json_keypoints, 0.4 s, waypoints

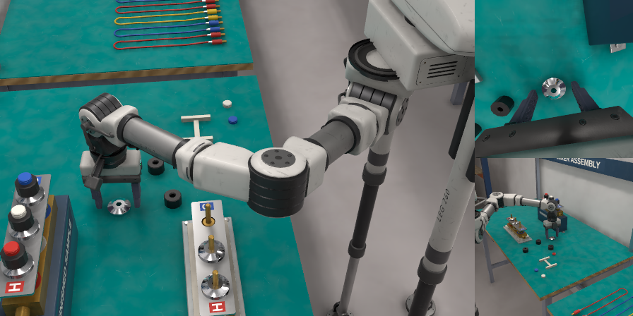R 761 -38 23, 0 0 -100, 98 -21 0, 66. Base. Camera 747 893 959, -18 -72 -67, -97 25 0
{"arm": {"points": [760.9, -37.7, 143.1, 718.4, -28.7, 23.2, 802.8, -46.8, 23.0]}, "base": [0.0, 0.0, 0.000]}

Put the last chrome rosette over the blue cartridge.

{"arm": {"points": [760.8, -37.6, 132.8, 733.1, -32.0, 12.8, 788.1, -43.8, 12.7]}, "base": [-0.1, 0.2, 0.000]}
